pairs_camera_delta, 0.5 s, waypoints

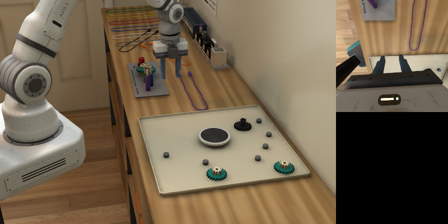R 9 -131 1635, 1 86 51, 97 -13 21, 39. Base. Camera 837, -1 -87 -49

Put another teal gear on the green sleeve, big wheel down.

position x=+65 y=+111 z=-157 rotation rx=-0.3 ry=+0.0 rz=+0.0 | base forward=+0 left=+0 turn_left=+0.0
